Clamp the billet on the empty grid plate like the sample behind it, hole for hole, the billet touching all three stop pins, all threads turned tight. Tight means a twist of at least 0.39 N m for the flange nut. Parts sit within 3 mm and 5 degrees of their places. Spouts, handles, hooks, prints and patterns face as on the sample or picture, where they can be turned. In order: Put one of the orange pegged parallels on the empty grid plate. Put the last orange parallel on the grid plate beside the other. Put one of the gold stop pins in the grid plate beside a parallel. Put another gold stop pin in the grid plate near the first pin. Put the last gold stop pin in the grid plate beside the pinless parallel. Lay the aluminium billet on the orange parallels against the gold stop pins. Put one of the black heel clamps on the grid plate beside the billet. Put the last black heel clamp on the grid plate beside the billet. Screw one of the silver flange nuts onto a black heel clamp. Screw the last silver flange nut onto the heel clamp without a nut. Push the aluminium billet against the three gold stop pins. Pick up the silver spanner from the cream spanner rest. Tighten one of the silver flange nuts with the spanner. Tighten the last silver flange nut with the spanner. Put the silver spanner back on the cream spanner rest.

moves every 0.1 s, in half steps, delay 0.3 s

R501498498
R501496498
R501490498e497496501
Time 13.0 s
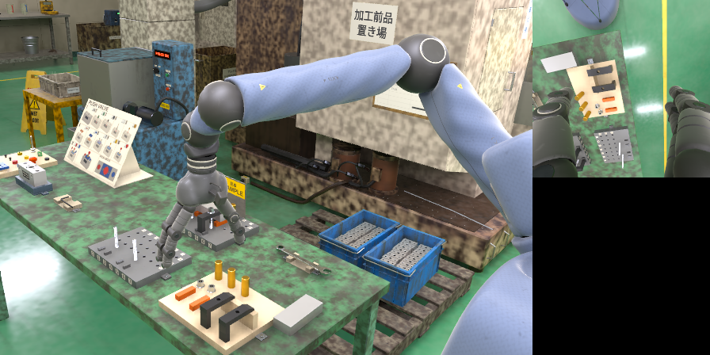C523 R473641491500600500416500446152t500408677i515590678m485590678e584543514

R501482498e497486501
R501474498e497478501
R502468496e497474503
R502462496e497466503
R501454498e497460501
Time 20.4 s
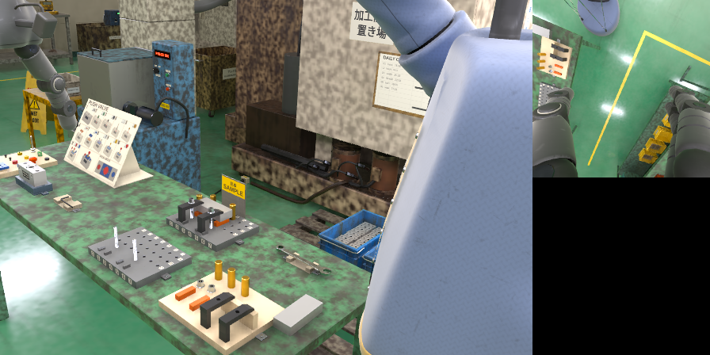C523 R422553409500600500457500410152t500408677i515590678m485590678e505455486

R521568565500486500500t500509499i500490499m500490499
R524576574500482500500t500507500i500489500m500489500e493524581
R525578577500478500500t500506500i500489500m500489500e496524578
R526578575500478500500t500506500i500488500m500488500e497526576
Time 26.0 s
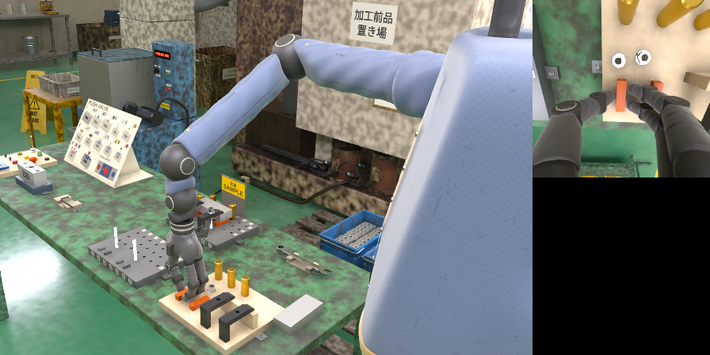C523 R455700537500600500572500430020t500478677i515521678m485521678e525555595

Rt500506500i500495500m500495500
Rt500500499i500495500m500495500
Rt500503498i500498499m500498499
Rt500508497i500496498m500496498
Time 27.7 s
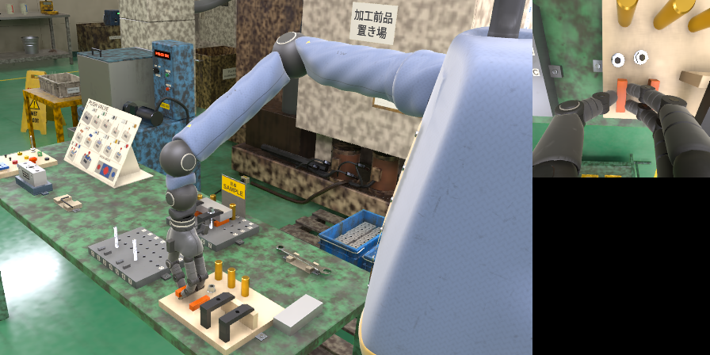C523 R455696537500600500572500431011t500483676i515516678m485516678e526553596

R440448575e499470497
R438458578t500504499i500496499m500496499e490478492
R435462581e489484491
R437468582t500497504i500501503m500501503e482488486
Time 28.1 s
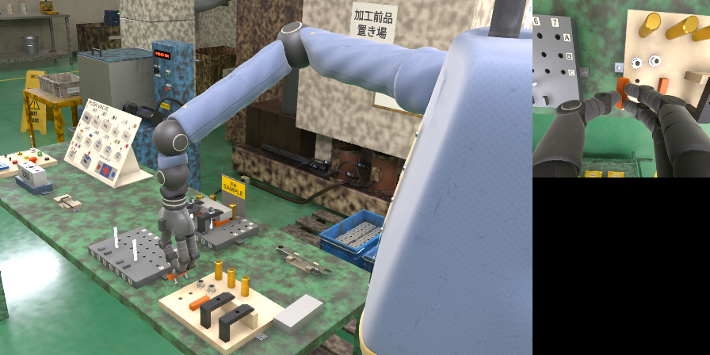C523 R448685547500600500572500431000t500490674i515512676m485512676e528546597

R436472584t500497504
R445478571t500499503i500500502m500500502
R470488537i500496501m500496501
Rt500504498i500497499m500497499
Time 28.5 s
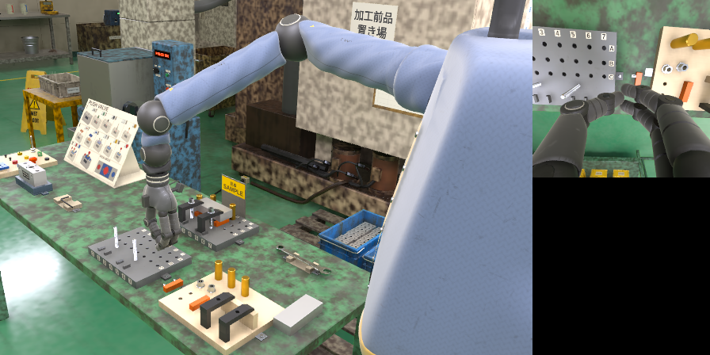C523 R434678564501600499572499431000t500493674i515509676m485509676e526541595

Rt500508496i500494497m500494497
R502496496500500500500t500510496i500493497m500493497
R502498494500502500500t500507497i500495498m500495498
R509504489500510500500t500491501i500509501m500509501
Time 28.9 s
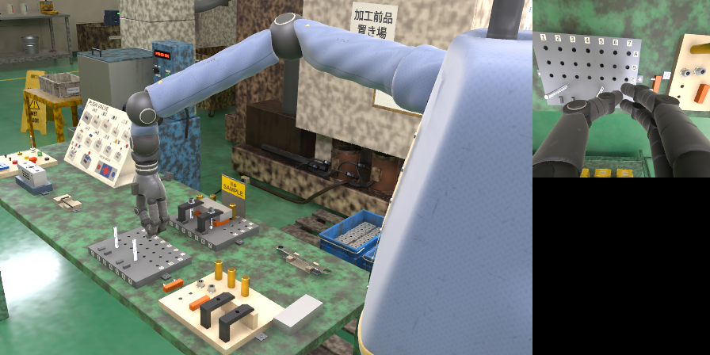C523 R426675573501600500572499431000t500492676i515508678m485508678e523541593

R516510483500520500500t500474502i500524502m500524502
R520512478500530500500t500469502i500531501m500531501
R521512474500536500500t500470500i500528500m500528500
R521514474500538500500i500518499m500518499
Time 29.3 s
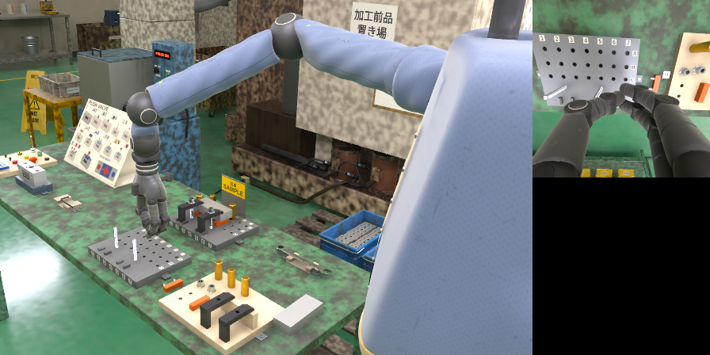C523 R427676573500600500570499429000t500494675i515508677m485508677e523541593

R519516473500540500500
R519516475500540500500
R521516474500540500500i500501500m500501500e507526505
R521516476500540500500e507524505
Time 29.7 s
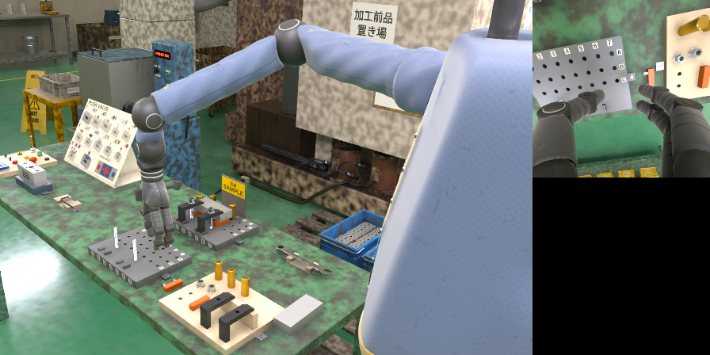C523 R431679568500600499551499414059t500458677i515540678m485540678e526546596

R521514476500538500500e507522505
R521514476500538500500
R521518476500540500500
R521518476500540500500
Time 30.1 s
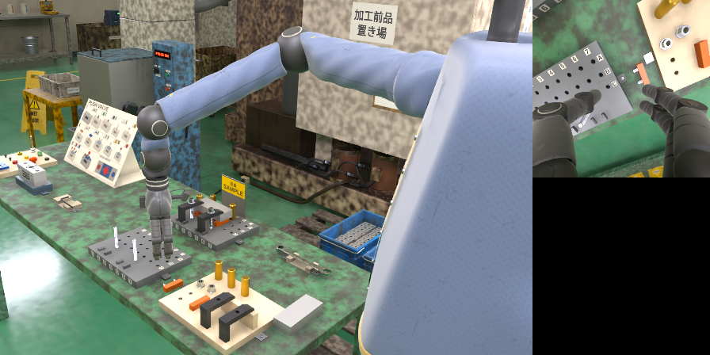C523 R435683564500600499524499403066t500455676i515544678m485544678e528550598

R520518478500540500500
R518518477500538500500
R518518477500538500500
R518520477500540500500
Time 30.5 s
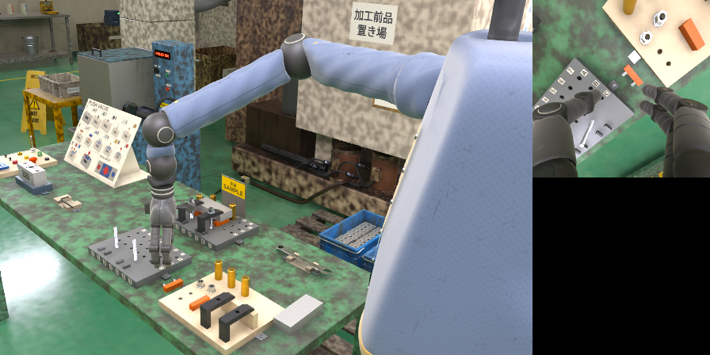C523 R439687559499600499495499400066t500455676i515544678m485544678e530555599

R517522479500540500500e504528502
R516522481500540500500e504524500
R515522484500534500500
R511520489500524500500
